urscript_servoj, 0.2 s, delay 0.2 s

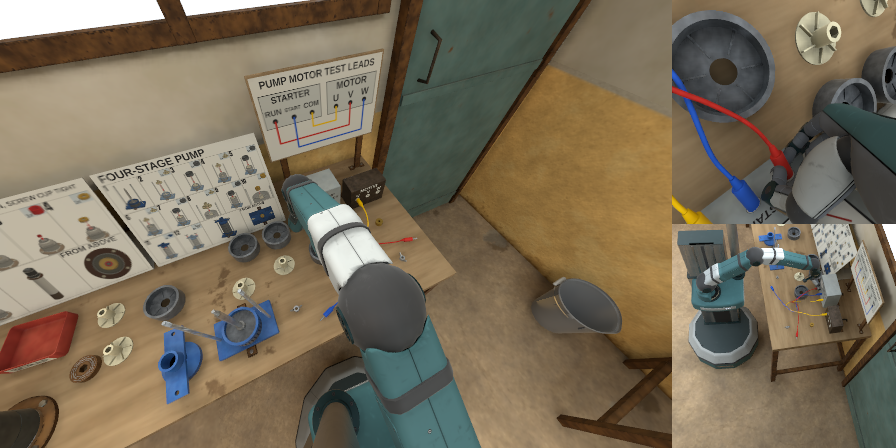R joints -95 50 68 45 -105, 35 677 43, 54 43 -72, -77 -10 -64, 1, tips 21 35 106, 18 58 108, 6 45 63. Torso joints 528. Base. Head 70 56. Camera -35 238 668, 19 52 -83, 94 -34 0
servoj([-1.6617, 0.8729, 1.1828, 0.7923, -1.8360])
rq_move(252)
set_thumb([0.021, 0.035, 0.106])
set_index([0.018, 0.058, 0.108])
set_middle([0.006, 0.045, 0.063])
set_torso([0.528])
set_base([0.000, 0.000, 0.0000])
set_head([1.2220, 0.9813])

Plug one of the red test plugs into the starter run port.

servoj([-1.6599, 0.8507, 1.2194, 0.7704, -1.8321])
rq_move(254)
set_thumb([0.021, 0.054, 0.094])
set_index([0.023, 0.038, 0.094])
set_base([0.000, 0.000, -0.0001])
